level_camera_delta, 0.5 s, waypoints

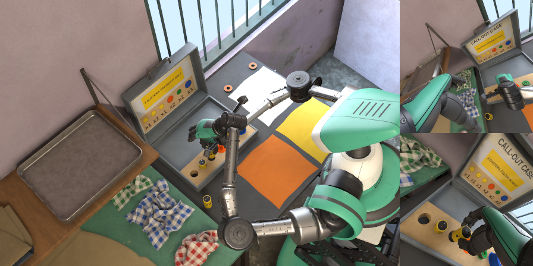R -117 1648 1006, 1 100 0, -71 1 71, 25, tips 15 25 124, 24 65 126, 7 65 125, -10 43 56, -22 41 51. L -96 1356 866, 0 100 0, 88 0 -48, 96, tips 15 12 123, 21 -106 124, 4 -106 125, -13 -107 122, -28 -104 102. Base. Camera 1751, -8 83 55, 100 10 0

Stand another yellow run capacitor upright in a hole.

R499507500500500500485t501510498i499494498m500496499r500499500l500500500 L500500500 B500500500
